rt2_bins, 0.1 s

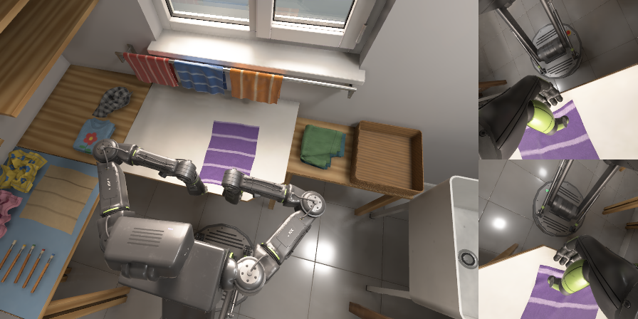R 355 -101 860, 58 -11 -81, -78 20 -59, 31, tips 15 24 124, 21 70 125, 4 70 125, -13 70 122, -28 71 109. L 348 107 861, 58 11 -81, 79 19 59, 30, tips 15 -25 124, 21 -69 125, 4 -70 126, -12 -70 122, -27 -71 109. Base. Camera 95 -231 1887, 36 16 -92, 25 -97 -7

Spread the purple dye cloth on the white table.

0 128 127 131 130 135 117 173 128 128 128 128 128 128 128 128 128 128 128 128 128 128 128 128 128 131 126 135 138 176 128 128 128 128 128 128 128 128 128 128 128 128 128 128 128 128 128 128
